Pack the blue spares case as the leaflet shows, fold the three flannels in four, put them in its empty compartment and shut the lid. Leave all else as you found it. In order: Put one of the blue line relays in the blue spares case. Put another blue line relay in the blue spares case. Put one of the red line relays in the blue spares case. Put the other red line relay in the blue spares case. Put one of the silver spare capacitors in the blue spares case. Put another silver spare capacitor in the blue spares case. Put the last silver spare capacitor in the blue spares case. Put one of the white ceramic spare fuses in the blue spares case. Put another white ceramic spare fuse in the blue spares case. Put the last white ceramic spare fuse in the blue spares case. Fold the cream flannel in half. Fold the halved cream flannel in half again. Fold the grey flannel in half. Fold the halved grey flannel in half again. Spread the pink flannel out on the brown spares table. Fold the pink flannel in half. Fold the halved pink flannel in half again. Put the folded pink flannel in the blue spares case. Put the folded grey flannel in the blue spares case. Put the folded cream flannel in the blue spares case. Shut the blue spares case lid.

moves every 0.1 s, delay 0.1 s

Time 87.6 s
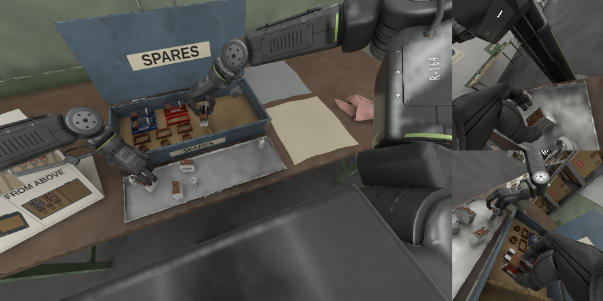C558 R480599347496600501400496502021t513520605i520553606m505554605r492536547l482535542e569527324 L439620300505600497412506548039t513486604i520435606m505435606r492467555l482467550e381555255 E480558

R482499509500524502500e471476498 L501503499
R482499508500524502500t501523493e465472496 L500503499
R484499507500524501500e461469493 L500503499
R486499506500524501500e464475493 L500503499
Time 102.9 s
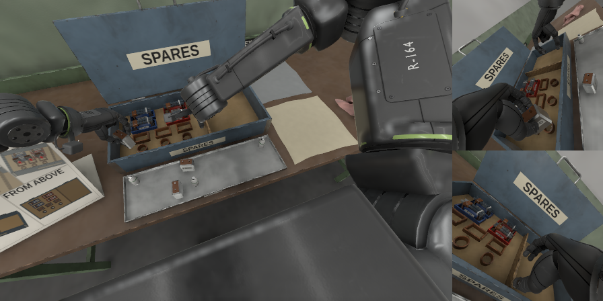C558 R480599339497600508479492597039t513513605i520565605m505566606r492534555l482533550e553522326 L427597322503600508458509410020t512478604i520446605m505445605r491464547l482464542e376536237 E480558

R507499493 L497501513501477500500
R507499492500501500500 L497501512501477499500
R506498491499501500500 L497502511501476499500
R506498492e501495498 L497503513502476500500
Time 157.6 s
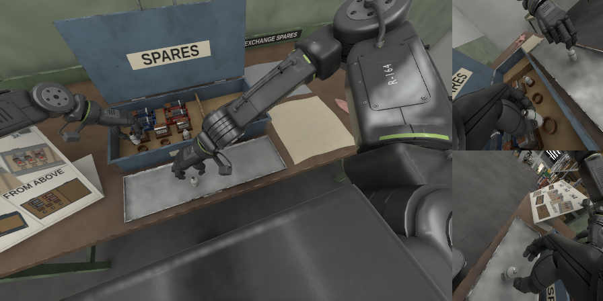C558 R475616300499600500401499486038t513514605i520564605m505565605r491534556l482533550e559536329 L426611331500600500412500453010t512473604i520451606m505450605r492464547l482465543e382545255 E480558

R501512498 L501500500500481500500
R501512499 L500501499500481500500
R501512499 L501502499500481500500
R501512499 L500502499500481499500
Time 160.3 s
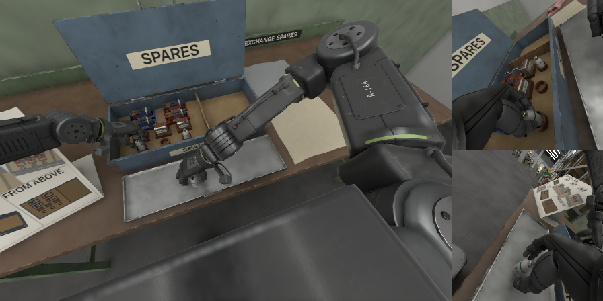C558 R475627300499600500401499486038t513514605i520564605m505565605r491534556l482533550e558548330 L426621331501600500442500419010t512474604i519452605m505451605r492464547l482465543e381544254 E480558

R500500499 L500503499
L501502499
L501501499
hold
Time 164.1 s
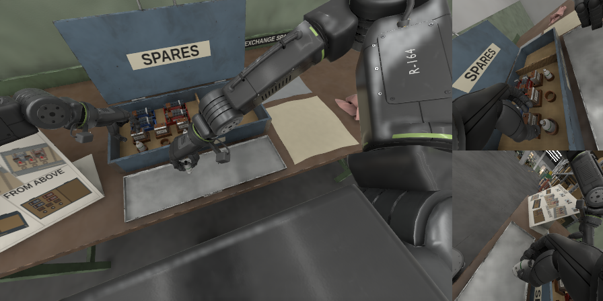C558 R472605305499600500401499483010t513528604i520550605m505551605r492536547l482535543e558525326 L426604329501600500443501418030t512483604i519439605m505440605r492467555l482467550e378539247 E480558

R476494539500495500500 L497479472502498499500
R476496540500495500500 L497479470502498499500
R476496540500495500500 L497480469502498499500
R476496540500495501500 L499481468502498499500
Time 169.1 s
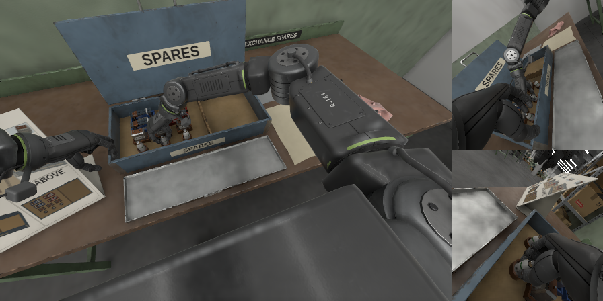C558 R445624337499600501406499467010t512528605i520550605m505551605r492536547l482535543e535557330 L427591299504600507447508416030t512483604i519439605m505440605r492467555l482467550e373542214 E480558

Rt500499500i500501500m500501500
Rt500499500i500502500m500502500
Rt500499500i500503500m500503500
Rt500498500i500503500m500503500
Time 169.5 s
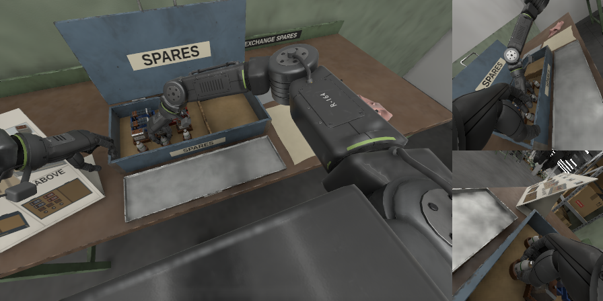C558 R445624337499600501406499467014t512526605i520551605m505552606r492536547l482535543e535557330 L427591299504600507447508416030t512483604i519439605m505440605r492467555l482467550e373542214 E480558

Rt500492500i500508500m500508500r500500502l500500501
Rt501491499i500508500m500508499r500499503l500498505
Rr500498504l500499504
Rt501497500m500502500r500499505l500499502
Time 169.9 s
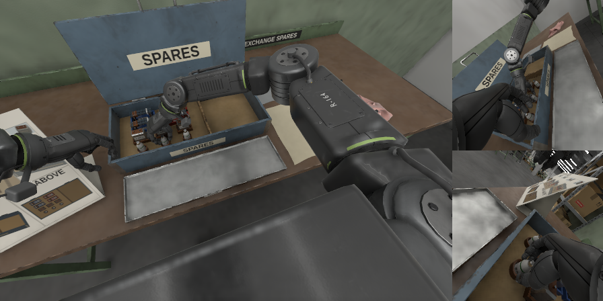C558 R445624337499600501406499467027t512520605i520559605m505559605r492535549l482534544e535557330 L427591299504600507447508416030t512483604i519439605m505440605r492467555l482467550e373542214 E480558

Rt500499500l501499502
Rr500500503l501499502
hold
Rr500500502l500500501
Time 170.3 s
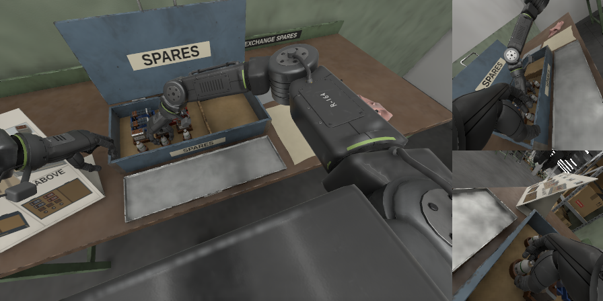C558 R445624337499600501406499467032t513517604i520561605m505562605r492534554l482532549e535557330 L427591299504600507447508416030t512483604i519439605m505440605r492467555l482467550e373542214 E480558

Rl500500501
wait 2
R501491499
R501481499
R501467499
R502458499e506475502 Le500499500
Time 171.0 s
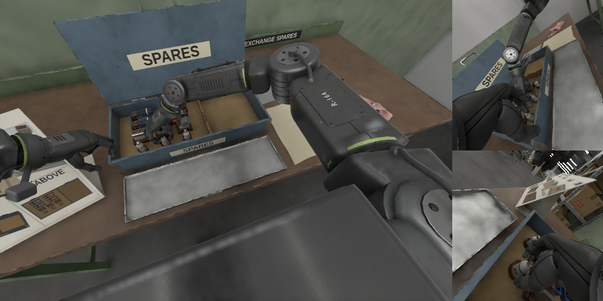C558 R445622337499600501406499467032t513517604i520561605m505562605r492534556l482532550e536555330 L427591299504600507447508416030t512483604i519439605m505440605r492467555l482467550e373542214 E480558

R507454499500503500500 L502499499501500500500
R513456498500507501500
R520466498500513501500
R526477498500517501500
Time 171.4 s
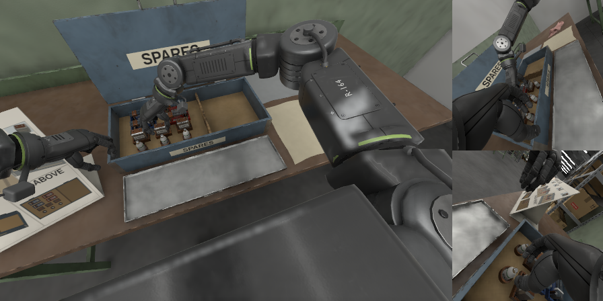C558 R447607337498600501405499470032t513517604i520561605m505562605r492534556l482532550e539546331 L427590299505600507447509416030t512483604i519439605m505440605r492467555l482467550e373541213 E480558

R530485497499521501500e530465496
R532488497499522501500e528462493
R533488496499523501500
R533488496499523501500e525463488
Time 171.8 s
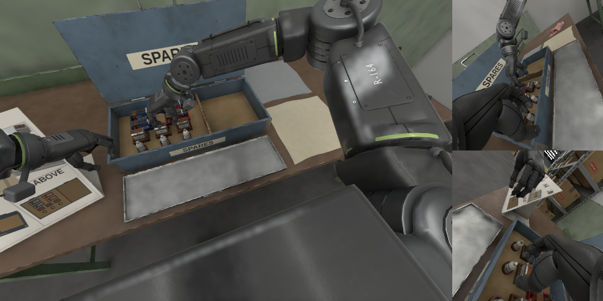C558 R455601336497600502400497491032t513517604i520561605m505562605r492534556l482532550e549534329 L427590299505600508447509416030t512483604i519439605m505440605r492467555l482467550e373541213 E480558

R533488496499523501500e527470488
R533488496499523501500e530482490
R533488496499523502500e534493492
R533489497499523502500
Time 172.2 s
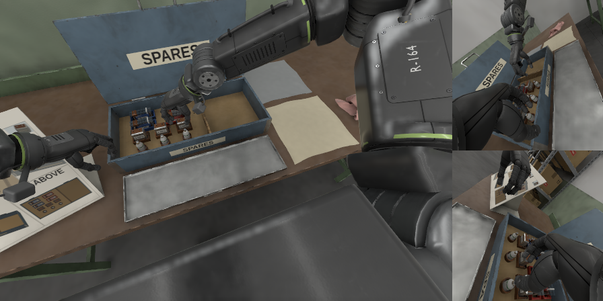C558 R466597336496600502402496517032t513517604i520561605m505562605r492534556l482532550e558523326 L427590299505600508447509416030t512483604i519439605m505440605r492467555l482467550e373541213 E480558

R532490498499524501500
R530491499500524501500
R529494499500524500500
R529496500500523500500
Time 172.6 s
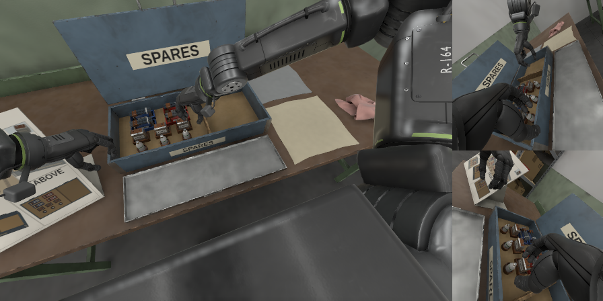C558 R476594335495600502410494542032t513517604i520561605m505562605r492534556l482532550e569523323 L427590299505600508447509416030t512483604i519439605m505440605r492467555l482467550e373541213 E480558

R528498502500523500500
R528499502500523500500
R527500503500523500500e514502495
R527500502500523500500
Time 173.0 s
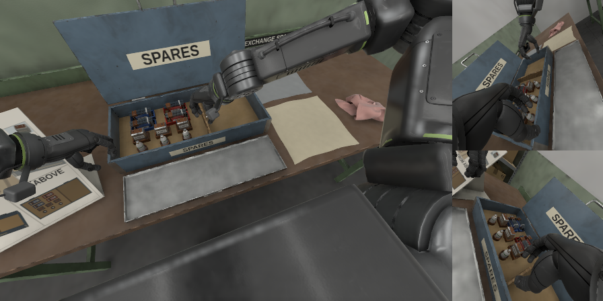C558 R485593336495600503424494565032t513517604i520561605m505562605r492534556l482532550e577525321 L427590299505600508447509416030t512483604i519439605m505440605r492467555l482467550e373541214 E480558

R527499502500523500500
R526499502500523500500
R524499502500521499500
R521500502500518499500
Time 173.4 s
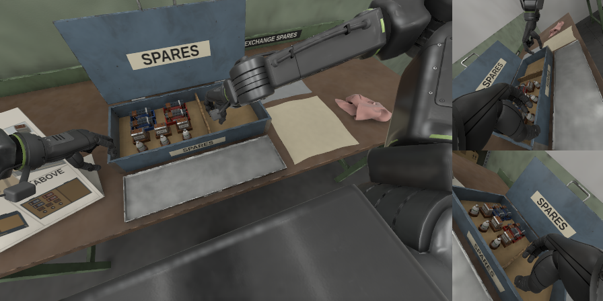C558 R494593337496600504443494582032t513517604i520561605m505562605r492534556l482532550e581526319 L427590299505600508447509416030t512483604i519439605m505440605r492467555l482467550e373541214 E480558

R516500501500514499500
R512500501500510500500
R507500500500506500500
hold
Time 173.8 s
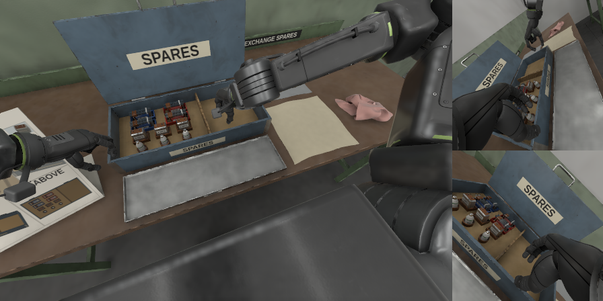C558 R500593338497600505460494591032t513517604i520561605m505562605r492534556l482532550e583527319 L427590299505600508447509416030t512483604i519439605m505440605r492467555l482467550e373541214 E480558

hold
R501499499
hold
hold
B500498500
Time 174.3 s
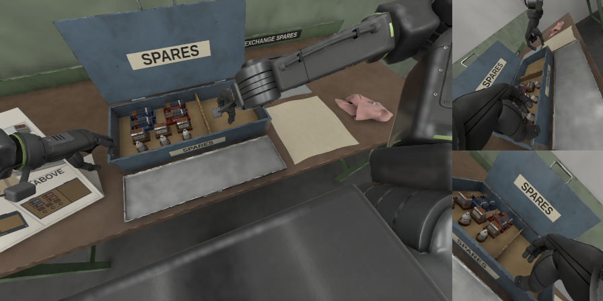C558 R501593338497600505461494592032t513517604i520561605m505562605r492534556l482532550e583527319 L427590299505600508447509416030t512483604i519439605m505440605r492467555l482467550e373541214 E480558

B501492500
B502484500
B503474500
B504465499
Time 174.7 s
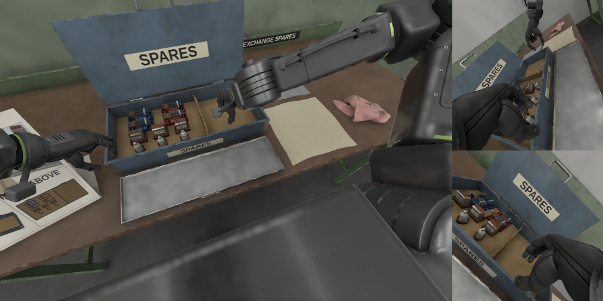C558 R501593338498600505461494592032t513517604i520561605m505562605r492534556l482532550e583527319 L427591299505600508447509416030t512483604i519439605m505440605r492467555l482467550e373541214 E480558

B505457499
B506450499
B507444499
B508438499
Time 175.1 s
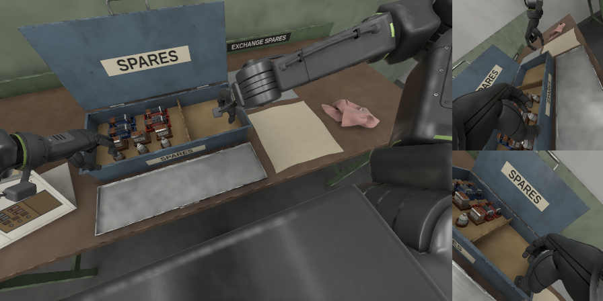C558 R501593338497600505461494592032t513517604i520561605m505562605r492534556l482532550e581527317 L427590299505600508447509416030t512483604i519439605m505440605r492467555l482467550e370541213 E480558

B508434499
B509430499
B509427499
B509426499
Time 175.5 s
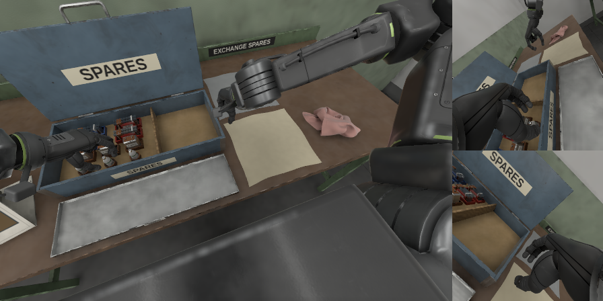C558 R501593338497600505461494592032t513517604i520561605m505562605r492534556l482532550e580527317 L427590299505600508447509416030t512483604i519439605m505440605r492467555l482467550e369541212 E480558

B509426499
B509427498
B509428499
B508432499
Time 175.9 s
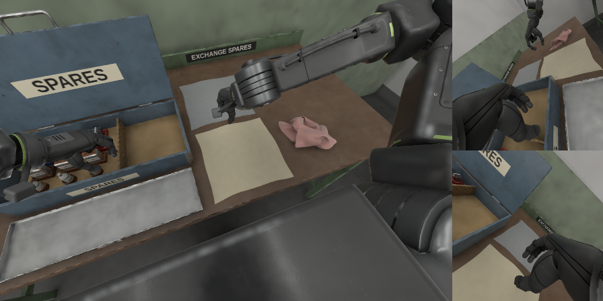C558 R500593338497600505461494592032t513517604i520561605m505562605r492534556l482532550e580527317 L427590299505600508447509416030t512483604i519439605m505440605r492467555l482467550e369541212 E480558

B508436499
B507442499
B506448499
B505455499
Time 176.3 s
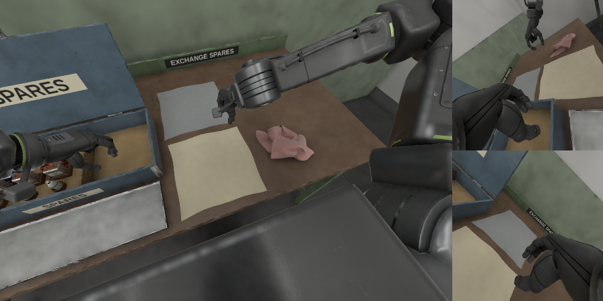C558 R500593337497600505461494592032t513517604i520561605m505562605r492534556l482532550e580527317 L427590299504600507447509416030t512483604i519439605m505440605r492467555l482467550e369541212 E480558

B505463499
B504471500
B502480500
B501489500
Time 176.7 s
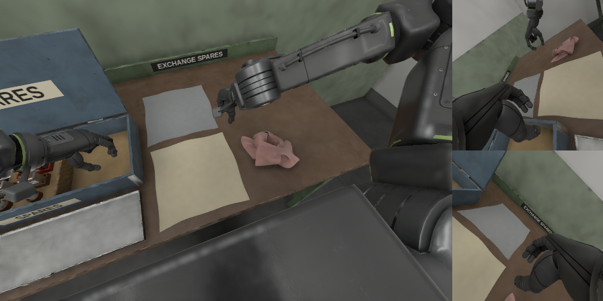C558 R500593337497600505461494592032t513517604i520561605m505562605r492534556l482532550e582527318 L427590299504600507447509416030t512483604i519439605m505440605r492467555l482467550e372541213 E480558

hold
hold
hold
hold
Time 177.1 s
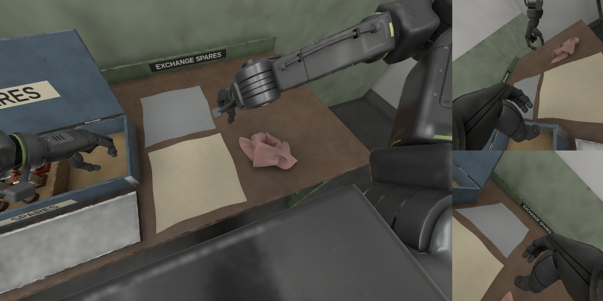C558 R501593338497600505461494592032t513517604i520561605m505562605r492534556l482532550e584527319 L427591299505600508447509416030t512483604i519439605m505440605r492467555l482467550e373541214 E480558

hold
R501502497t500497500i500503500m500503500 L504501500499497500500t500503500i500497500m500497500
R499505494499501500500t500492500i500509500m500509500 L506503501499494500500t500508500i500491500m500491500
R496509489498501499500t500486500i500514500m500514500 L509507502498489500500t500513500i500486500m500486500
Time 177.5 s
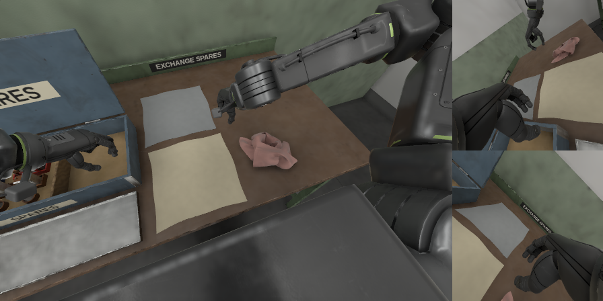C558 R500594337497600505461494592035t513515604i520563605m505563605r492534556l482532550e583527319 L427591299504600507448508415033t512484604i519438605m505438605r492467555l482467550e372541214 E480558

R495513486497501499500 L511509504498485501500t500512500i500488500m500488500
R494516483496502498500t500493500 L514511505497481501500
R494518482496502498500 L516512505497479501500
R494519480496502498500 L518513506497477500500
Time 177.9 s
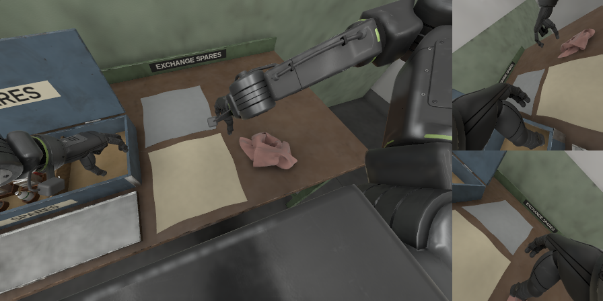C558 R499598333499600502463498593060t512503604i520575605m505576605r492534556l482532550e580528321 L431594300503600505463505407059t512496605i520425605m505425605r492467555l482467550e373539219 E480558

R494520480496502498500 L518513506497477500500
R494521480496502499500 L519513506497477500500e508491545
R495521482497502499500 L518514506497477500500e511492547
R498523484e482511508 L518514506497476500500
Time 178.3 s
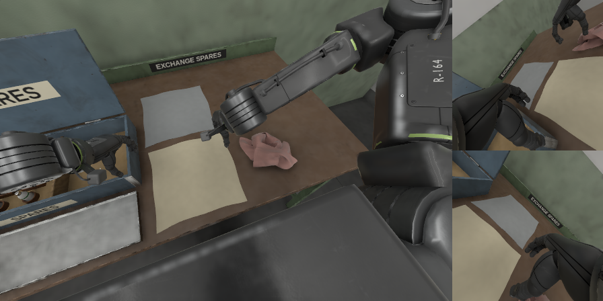C558 R497605326501600497465503594060t512503604i520576605m505576605r492534556l482532550e573530324 L436599302501600501488501401060t512497604i520424605m505424605r492467555l482467550e374537232 E480558

R500525486 L518514506497476500500
R502526488501500501500 L517512506497476500500
R503527489502500501500 L517513505497477501500
R504527490503500501500 L516517503498480501500e523500545
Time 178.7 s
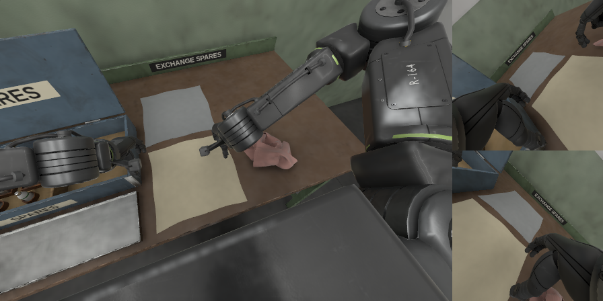C558 R496613322501600497466504594060t512503604i520576605m505576605r492534556l482532550e568534327 L442603304502600498515497401060t512497604i520424605m505424605r492467555l482467550e379535247 E480558

R504527490503500501500 L516525500499483501500e526499544
R503528492 L514538493501488501500e525503540
R502528493 L511548488503494501500e522517534
R501526496 L507551486503498501500e516526526
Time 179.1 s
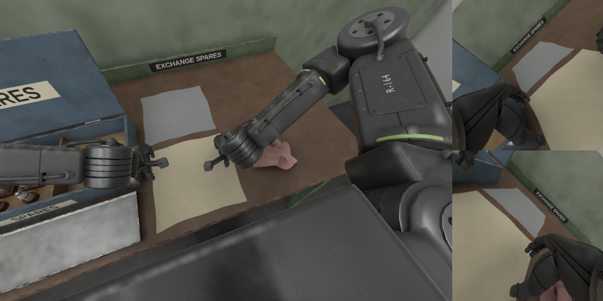C558 R497622319500600499466501594060t512503604i520576605m505576605r492534556l482532550e565542329 L447613304501600497533497406060t512497604i520424605m505424605r492467555l482467550e387536262 E480558

R500522498 L504547489503500501500
R500517499 L502538493
R500512499 L501529496
R501507499 L501517498
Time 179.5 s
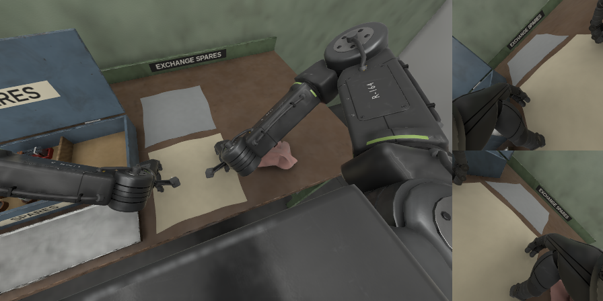C558 R497630319500600499466501594060t512503604i520576605m505576605r492534556l482532550e563548330 L448628301500600500534500406060t512497604i520424605m505424605r492467555l482467550e391544269 E480558

L500508498
hold
hold
hold
hold
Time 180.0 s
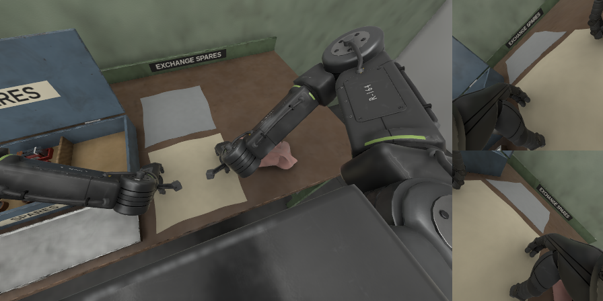C558 R497631319500600499466500594060t512503604i520576605m505576605r492534556l482532550e563550330 L448631301500600500534500406060t512497604i520424605m505424605r492467555l482467550e391548270 E480558

hold
R499499499
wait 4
R500500499 L500500499
R500501499 L500501499
R500502499 L500502499
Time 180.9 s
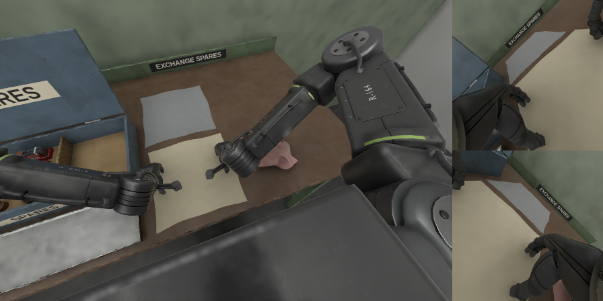C558 R497631319500600499466500594060t512503604i520576605m505576605r492534556l482532550e562550330 L448631301500600500534500406060t512497604i520424605m505424605r492467555l482467550e391548270 E480558

R500502499 L500503499
R500502499 L500503499
R500502499 L500503500
R500503499 L500502500
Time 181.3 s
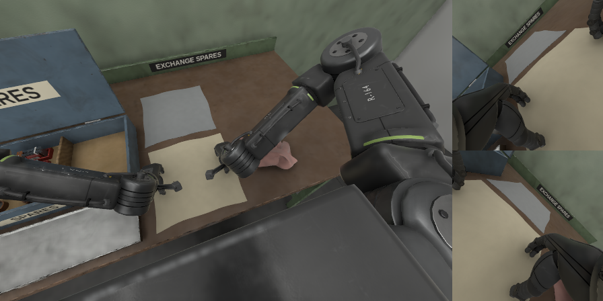C558 R497632319500600499466500594060t512503604i520576605m505576605r492534556l482532550e562550330 L448632301500600500534500406060t512497604i520424605m505424605r492467555l482467550e391549270 E480558

R500503499 L500502500
L500502499
hold
hold
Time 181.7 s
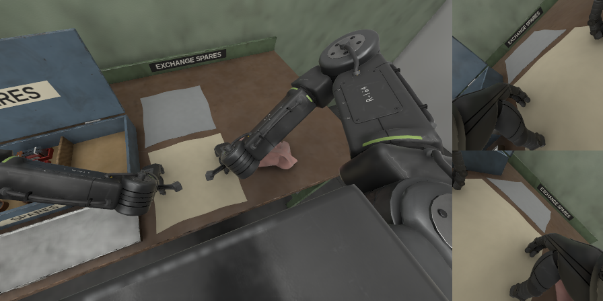C558 R497633319500600499466500594060t512503604i520576605m505576605r492534556l482532550e562551330 L448633301500600500534500406060t512497604i520424605m505424605r492467555l482467550e392550270 E480558

hold
R500501500
L500501499
R501502499 Lm500499500
R501502499 L500502499
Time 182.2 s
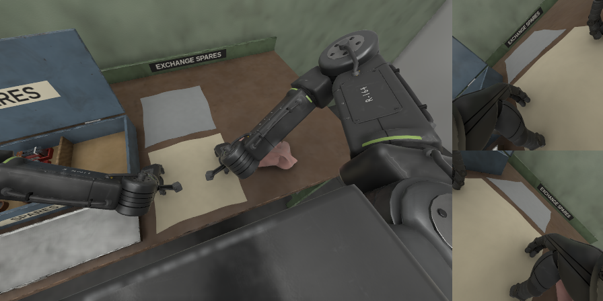C558 R497633319500600500466500594060t512503604i520576605m505575605r492534556l482532550e562551330 L448633301500600500534500406060t512497604i520424605m505424605r492467555l482467550e391550270 E480558

hold
R500502499500500500500
hold
Rm501501500 Lt501500500
Rm501501501 L500502499
Lm501500501
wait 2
Rt500505500i500494500m500495500 Lt500495500i500506500m500505500
hold
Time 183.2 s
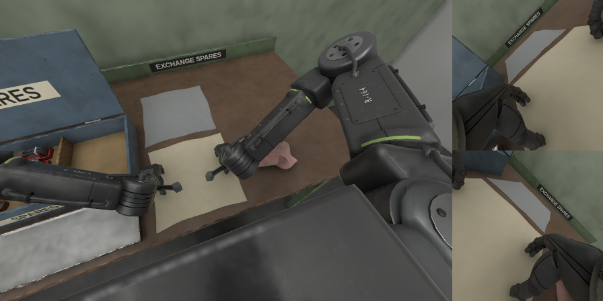C558 R497633319500600500466499594060t512503604i520576605m505576605r492534556l482532550e562552330 L447633301500600501534501406060t513497604i520424605m506424605r492467555l482467550e391550270 E480558

Rt500505500i500494500 L501502499t500495500i500506500
Rt500505500i500494500m500495500 Lt500495500i500505500m500505500
R501502500t500505500i500494500m500495500 Lt500495500i500506500m500505500
Rt500505500 Lt500495500
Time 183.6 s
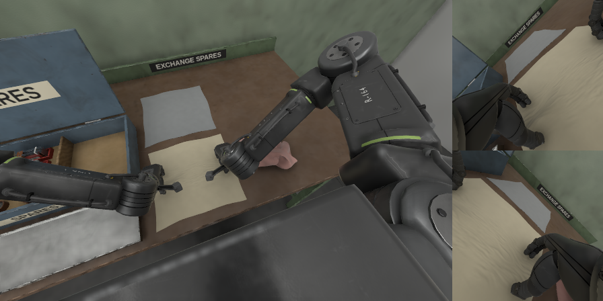C558 R497633319500600500466500594052t512506604i520569605m505572605r492534556l482532550e562552330 L448633301500600500534500406052t512494604i519431605m506428605r492467555l482467550e391550270 E480558

Rt500505500i500495500m500495500 Lt500495500i500505500m500504500
Rt500505500i500495500 Lt500495500i500505500m500504500
Rt501505500i500495500m500496500 Lt501495500m500504500
Rt501505500i500495500m500496500 Lt501495500i500504500m500504500
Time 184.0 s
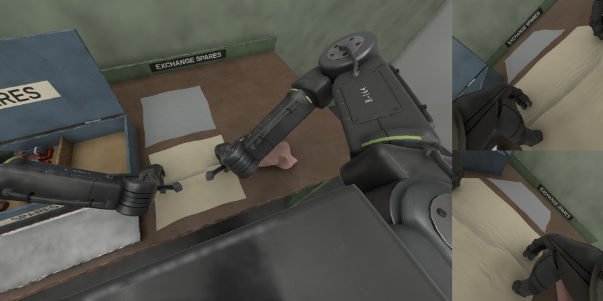C558 R497633319500600500466500594042t512510604i520563605m505566605r492534556l482532550e562552330 L448633301500600500534500406042t512490604i520437605m506434605r492467555l482467550e391550270 E480558

Rt500505500m500496500 Lt501495500i500504500m500504500
Rt500505500i500496500m500496500 Lt500495500i500504500m500504501
R500501499t500505500i500496500m500496500 Lt500495500i500504500m500504501
R500502499t500505500i500496500m500496500 Li500504500m500504500
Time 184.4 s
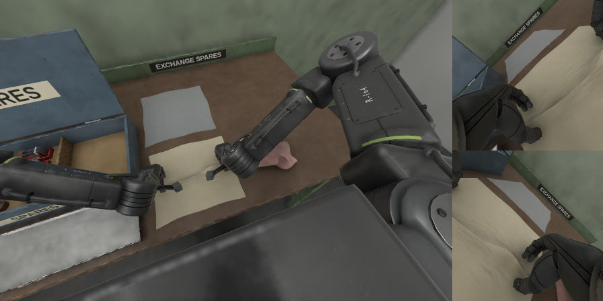C558 R497633319500600500466500594035t512513604i520560605m505562605r492534556l482532550e562552330 L448633301500600500534500406035t512487604i520440605m506438605r492467555l482467550e391550270 E480558

Rt500505500i500496500m500496500 Lt500495500i500504500m500505500
Rt501505500i500496500m500496500 Li500504500m500504500
Ri500496500m500496500 Lt500495500i500504500m500504500
Rt501505500i500496500m500496500 L500501500t500495500i500504500m500504500
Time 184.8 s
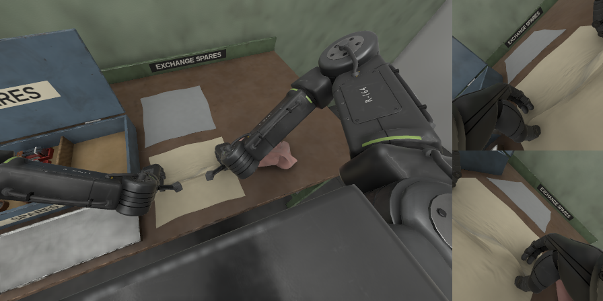C558 R497633319500600500466500594027t512517604i520555605m505557605r492534556l482532550e562552330 L448633301500600500534500406026t512483604i519445605m506443605r492467555l482467550e391550270 E480558

Rt500505500i500496500m500496500 L500502500t500495500i500504500m500504500
Rt500505500i500496500m500496500 Lt500495500i500504500m500504500
R501501500t500506500i500495500m500496501 Lt501494500i500504500m500504500
Rt500506500i500495500m500496501 Lt501494500i500504500m500504500
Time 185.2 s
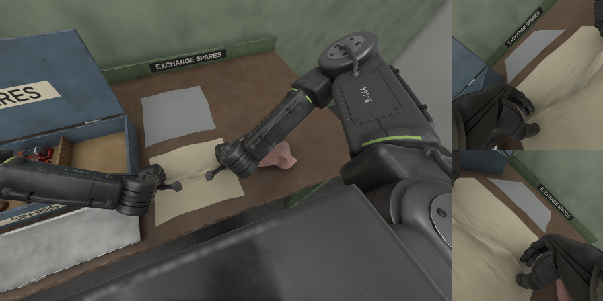C558 R497633319500600500466500594018t512520605i520551605m505552605r492534556l482532550e562552330 L448633301500600500534500406018t512479605i519450605m506448605r492467555l482467550e391550270 E480558

R501502500t500506500i500495500m500495500 Lt501494500i500504500m500504500
Rt500506500i500495500m500494500 Lt500493499i500505500m500505500
Rt500507500i500495500m500494500 L500502499t500493499i500505500m500505500
Rt500502499i499494499m500498499 Lt500493500i500505500m500505500
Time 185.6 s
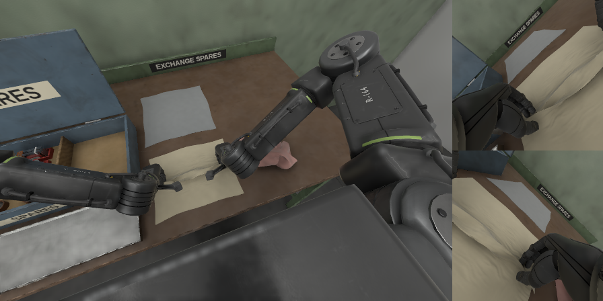C558 R497633319500600500466500594010t512524605i521545606m506548606r492534556l482532550e562551330 L448633301500600500534500406009t512475605i520454606m506453605r492467555l482467550e391550270 E480558

Rt500502499i499494498 Lt501498500i500506499m500505500
R501502499t501512497i498495498m499495498 L500502499i500507498m500506500
Rt502525491i497491496m499489495r500500498l500501499 Lm499506500
Rt505536482i495485492m499484491l501500498 Lt501489497i498504498m499503498
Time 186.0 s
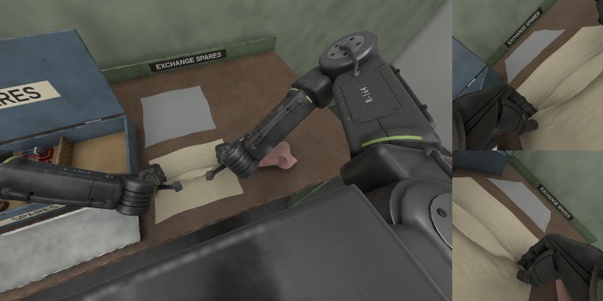C558 R497633319500600500466500594004t513526605i520541605m505545605r492534556l482532550e562551330 L448633301500600500534500406004t512475605i521458605m506457606r492467555l482467550e391550270 E480558

Rt505536480i494483491m499485491r500500497 Lt503474491i496510496m499508494r500499498l500500498
Rl501500498 Lt505463482i494515492m498514490r500500497
Rr500500498l500500498 Lt506462479i493517491m497516489l501500498
Ri494482491r500500498l500500498 Lt506462479m496516490r500500498l501500498
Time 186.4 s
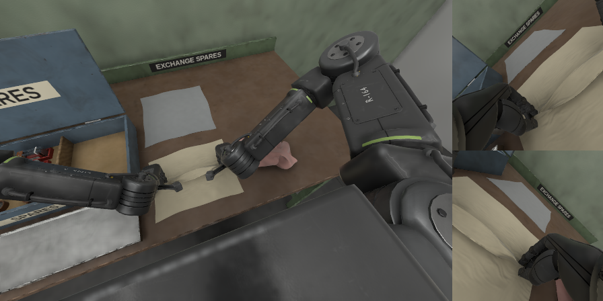C558 R497633319500600500466500594000t513530604i521542605m505542604r492534553l483533547e562552330 L448633301500600500534500406000t512472605i521461605m507459605r492466553l482467548e392550270 E480558

R500502499t505535480r500500498l500500498 Lt506462479r500500498
Rr500500498 L499502499i493517490r500500498l500500498
Ri494481490m499485491r500500498l500501498 Li493518490r500500498l500500498
R501502500r500500498 Lm497517489r500500498
Rt505536480r500501498 Lt506462479r500500498l500500498
